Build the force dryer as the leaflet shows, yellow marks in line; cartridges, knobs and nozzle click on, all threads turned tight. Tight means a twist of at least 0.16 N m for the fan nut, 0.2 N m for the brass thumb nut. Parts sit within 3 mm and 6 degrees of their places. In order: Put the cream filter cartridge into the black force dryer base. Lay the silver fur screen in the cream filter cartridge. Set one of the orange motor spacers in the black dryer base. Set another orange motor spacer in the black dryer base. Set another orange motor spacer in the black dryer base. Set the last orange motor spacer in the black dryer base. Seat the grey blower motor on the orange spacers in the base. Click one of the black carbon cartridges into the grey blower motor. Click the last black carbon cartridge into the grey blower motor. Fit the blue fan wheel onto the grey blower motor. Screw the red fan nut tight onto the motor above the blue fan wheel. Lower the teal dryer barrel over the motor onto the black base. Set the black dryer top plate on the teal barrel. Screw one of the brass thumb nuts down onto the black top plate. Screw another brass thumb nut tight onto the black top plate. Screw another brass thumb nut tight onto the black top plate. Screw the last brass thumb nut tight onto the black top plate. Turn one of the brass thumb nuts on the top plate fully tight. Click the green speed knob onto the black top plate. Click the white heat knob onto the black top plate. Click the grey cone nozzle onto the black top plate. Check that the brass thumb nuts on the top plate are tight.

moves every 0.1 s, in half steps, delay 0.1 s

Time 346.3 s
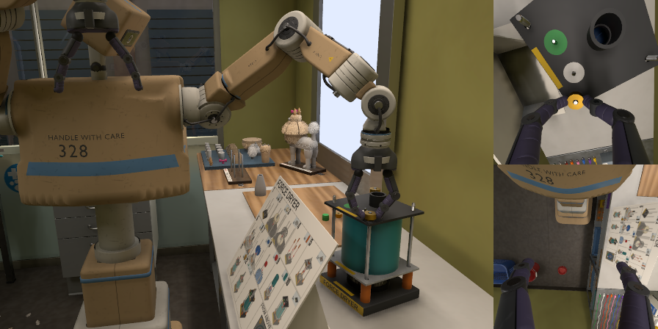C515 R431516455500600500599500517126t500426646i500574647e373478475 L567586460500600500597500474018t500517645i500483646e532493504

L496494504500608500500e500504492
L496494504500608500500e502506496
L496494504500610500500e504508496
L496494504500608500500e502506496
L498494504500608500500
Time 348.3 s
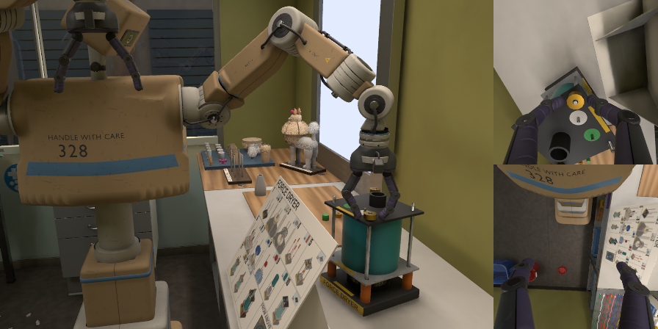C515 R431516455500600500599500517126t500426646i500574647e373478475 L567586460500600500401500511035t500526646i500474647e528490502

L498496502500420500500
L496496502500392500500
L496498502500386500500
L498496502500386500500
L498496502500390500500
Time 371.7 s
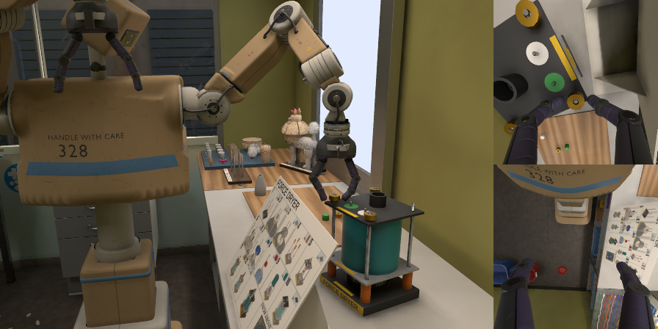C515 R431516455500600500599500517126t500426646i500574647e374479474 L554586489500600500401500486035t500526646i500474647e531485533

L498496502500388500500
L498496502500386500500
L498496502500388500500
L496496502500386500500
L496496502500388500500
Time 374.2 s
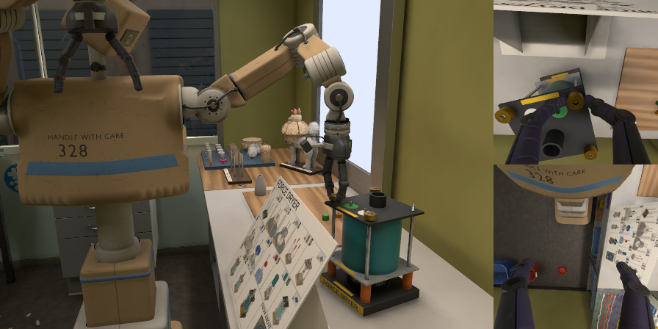C515 R431516455500600500599500517126t500426646i500574647e374478474 L554585489500600500475500597022t500519646i500481647e540498539

Lt500480491i500531485
L496496502500508498500t500469482i500546470
L496496502500546498500t500467480i500548466
L498496502500586500500t500467480i500548466
L498496502500610500500
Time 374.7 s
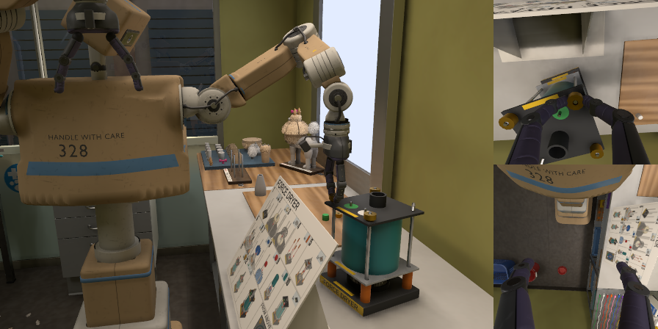C515 R431516455500600500599500517126t500426646i500574647e374478474 L554586489500600500506500600018t500517645i500482646e539497538

L496494502500614500500e488480490
L496494502500616500500
L496496502500612500500
L496496502500612500500
L496494502500612500500
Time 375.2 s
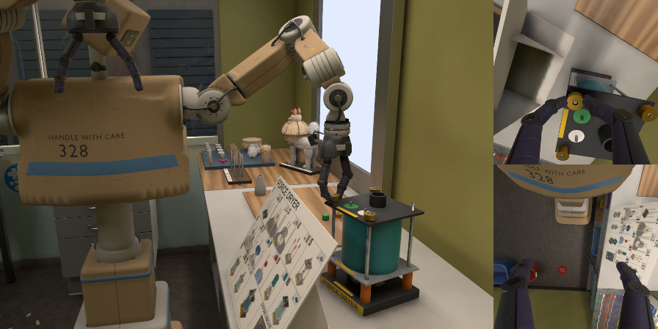C515 R431516455500600500599500517126t500426646i500574647e373478474 L554586489500600500588500547018t500517645i500483646e536492537

L496494502500614500500
L496496502500616500500e486480486
L496496502500614498500
L494494502500616498500
L496494504500616500500
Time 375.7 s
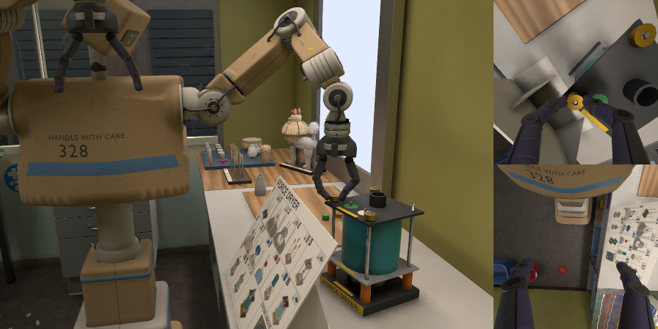C515 R431516455500600500599500517126t500426646i500574647e373479474 L554586489500600500585500448018t500517645i500483646e533487534

L496496504500612500500e500498494
L496496504500612500500
L496496504500614500500e500500496
L496494504500614500500e504506500
L496494504500612500500
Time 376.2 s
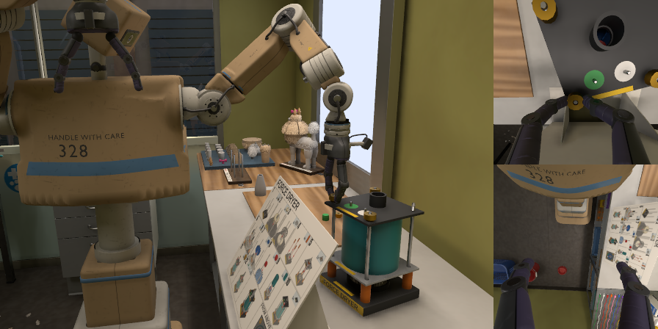C515 R431516455500600500599500517126t500426646i500574647e373479474 L554586489500600500500500400018t500517645i500483646e532487534

L496496504500616500500e504502496
L496496504500612500500e504504498
L496496504500612500500
L496494504500614500500t500474487i500539478e502502498
L496496504500614500500t500491497i500515495
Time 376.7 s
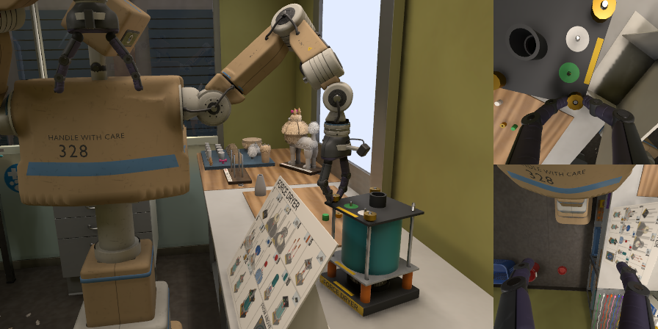C515 R431516455500600500599500517126t500426646i500574647e373478474 L554586489500600500414500449018t500517645i500483646e532486533

L498496504500606500500t500501500i500499500
L498496504500566500500t500503500i500497500
L496496504500526500500t500504500i500495500
L498496502t500507500i500493500
hold
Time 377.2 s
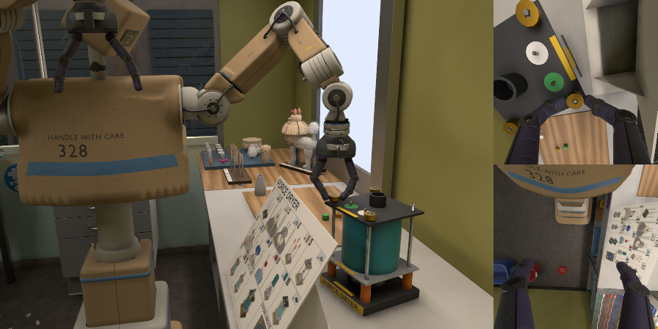C515 R431516456500600500599500517126t500426646i500574647e374479474 L554585489500600500400500498028t500522646i500477647e531485533

Li500497500
L496498502500494500500
L496496502500458500500
L498496502500414500500
L498496502500392500500
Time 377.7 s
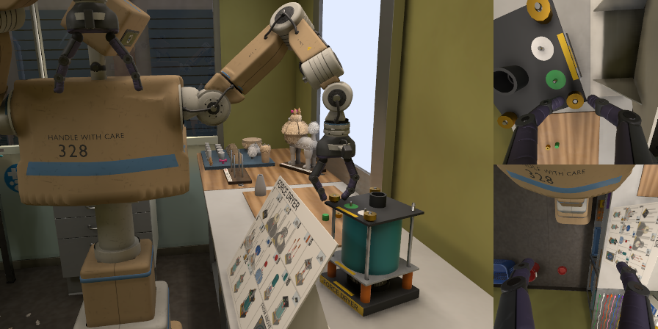C515 R431516455500600500599500517126t500426646i500574647e374479474 L554585489500600500405500468036t500526646i500474647e532486533

L498498500500388500500
L498498500500388498500
L498498500500386498500
L496496502500384500500
L496496502500386500500
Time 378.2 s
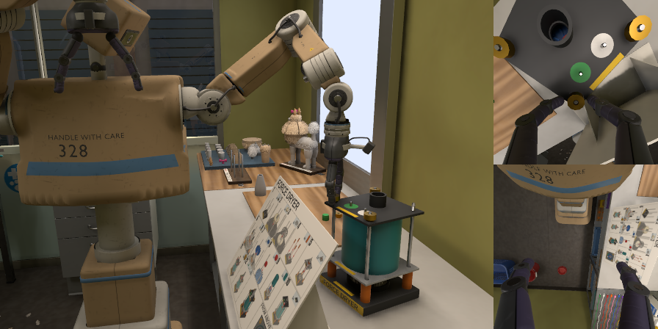C515 R431516455500600500599500517126t500426646i500574647e374479474 L554586489500600500479500402036t500526646i500474647e535491536

L498498502500388500500
L498496502500384500500
L498496502500384500500
L498498502500388498500
L496498502500388498500
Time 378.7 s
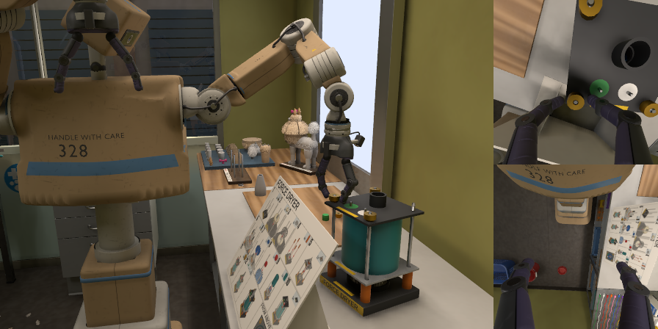C515 R431516455500600500599500517126t500426646i500574647e374479474 L554586489500600500572500431036t500526646i500474647e538496538

L496496502500386500500
L496496502500386500500e506508498
L498496502500386500500e500500494
L498496502500388500500
L498498502500386500500e502502496
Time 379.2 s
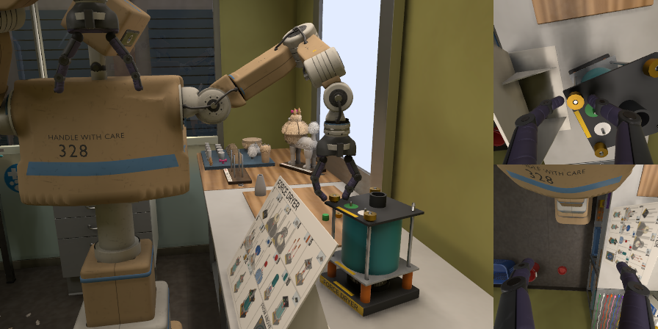C515 R431516455500600500599500517126t500426646i500574647e374479474 L554586489500600500596500527036t500526646i500474647e540498539

L496498502500386500500e500496496
L496496502500386500500t500496501i500505500
L496496502498384500500e502502498
L498498502498384500500t500496500i500505500e498498496
L498496502500384500500t500494500i500505500
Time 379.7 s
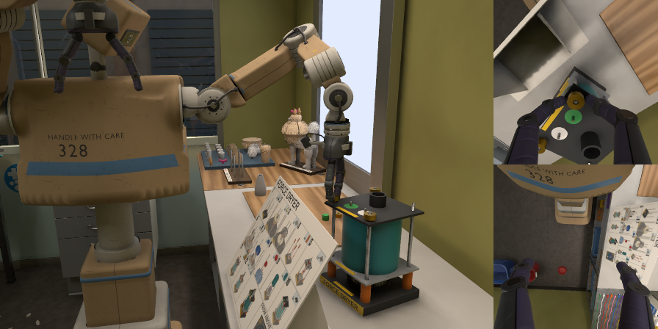C515 R431516455500600500599500517126t500426646i500574647e374478474 L554586489500600500526500597028t500523646i500478647e539497539

L498496502500392500500t500494500i500505500e504506496
L498496502500426500500i500505500
Lt500495498i500507498
Lt500481491i500527487
Lt500469483i500543473
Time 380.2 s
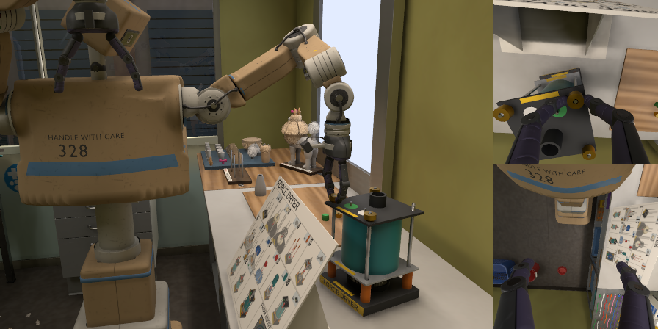C515 R431516455500600500599500517126t500426646i500574647e374479474 L554586489500600501474500597020t500518646i500482647e540498538

Lt500465478i500548465
Lt500465479i500548466
L496496502500520500500
L496496500500562500500t500466480
L496496500500598500500
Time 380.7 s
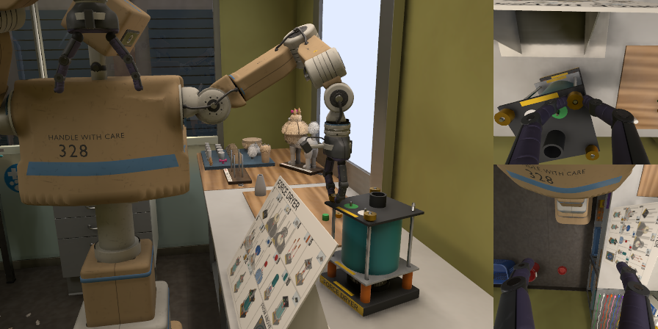C515 R431516456500600500599500517126t500426646i500574647e374479474 L554586489500600501493499600018t500517645i500482646e539497538

L496496502500614500500e488480492
L496496502500614500500
L496496502500614500500
L496496502500616500500
L496496502500616500500
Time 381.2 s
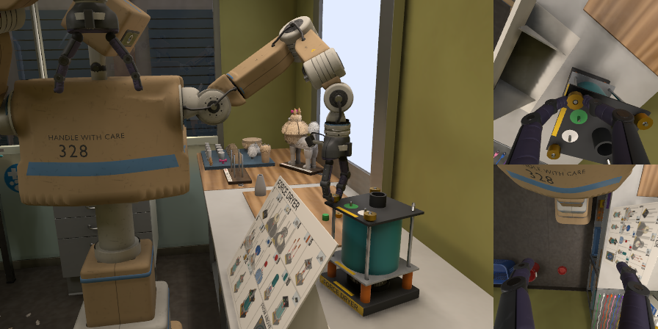C515 R431516455500600500599500517126t500426646i500574647e373479474 L554586489500600500581500558018t500517645i500482646e536493537

L496496502500616500500
L496496502500614500500
L496496504500614500500e488480486
L496496504500612500500
L496496504500614500500
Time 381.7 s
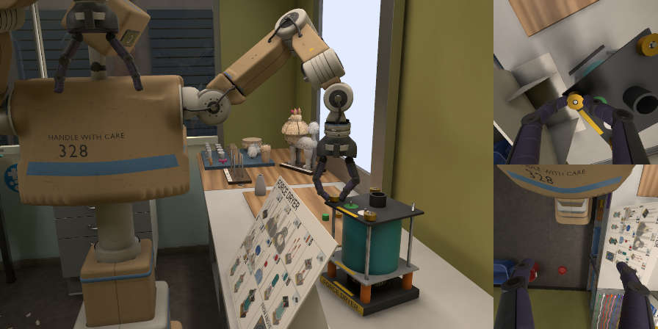C515 R431516455500600500599500517126t500426646i500574647e373478474 L554586488500600500591500459018t500517645i500483646e533488534

L498496504500614500500
L498496504500614500500e500500496
L498496504500612498500
L498496504498614500500e502504500
L498496504500614500500e502502498
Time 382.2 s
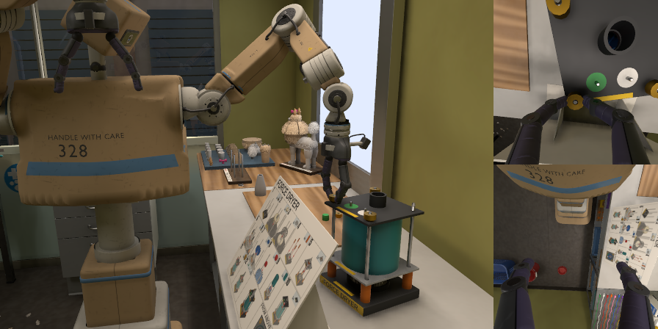C515 R431516455500600500599500517126t500426646i500574647e374478474 L554586489500600500513500401018t500517645i500483646e532487533

L498496504500614500500e502502496
L498496502500614498500e504504498
L500496502500614500500
L500496502500616500500e502502498
L500496502500614500500t500480491i500530485
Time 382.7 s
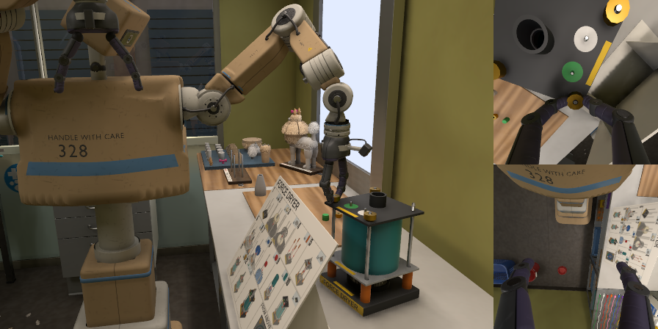C515 R431516456500600500599500517126t500426646i500574647e374479474 L554586489500600501421500438018t500517645i500483646e532487533

L500496502498614500500t500498499i500503499e498496496
L498496502500594500500t500502500i500498500
L498496502500548500500t500503500i500496500
Lt500506500i500493500
L498496500498502500500t500507500i500493500
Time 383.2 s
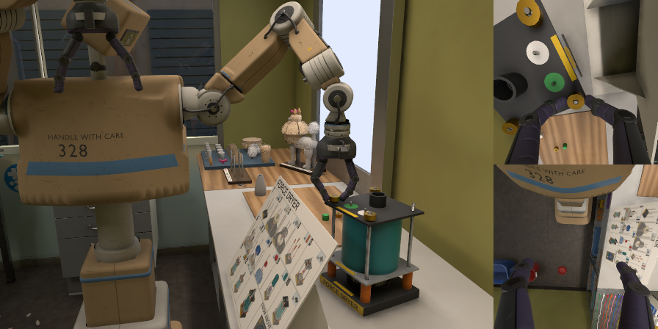C515 R431516455500600500599500517126t500426646i500574647e374478474 L554586489500600501400500497026t500521646i500479646e531485532

Li500495500
Lt500502500i500498500
hold
hold
L498498504
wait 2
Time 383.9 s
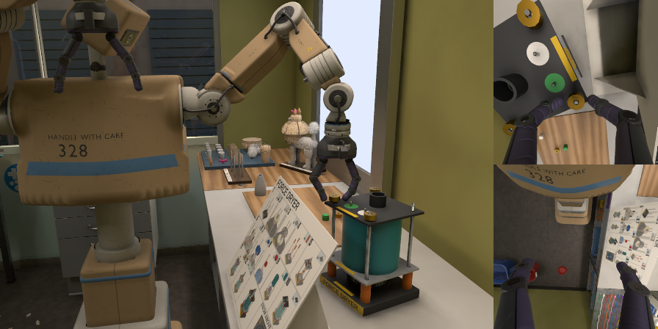C515 R431516455500600500599500517126t500426646i500574647e374478474 L554586489500600500400500497036t500526646i500474646e531485533

hold
L498496502500454498500
L498496502500408498500
L496496502500388500500
L496496502500386500500
L496496500500384500500
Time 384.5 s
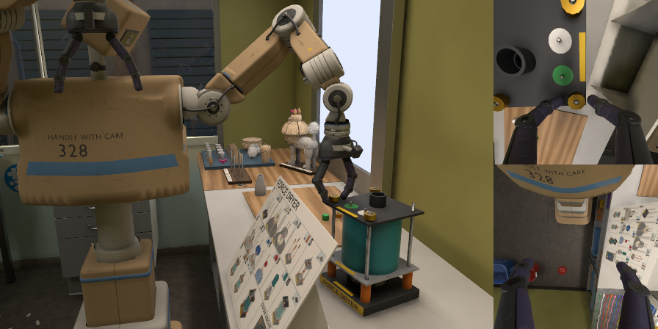C515 R431516455500600500599500517126t500426646i500574647e374478474 L554586489500600500420500440036t500526646i500474646e533488535

L498496500500384500500
L498496502500386500500
L496496502500386500500
L496496502500388500500
L496496502500386500500
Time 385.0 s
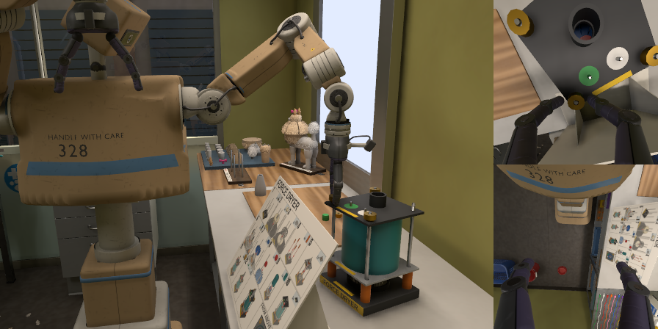C515 R431516455500600500599500517126t500426646i500574647e374478474 L554586489500600500512500401036t500526646i500474646e537493537

L496496502500388500500
L496498502500386500500
L498498502500386500500
L498496502500386500500
L498496502500386500500
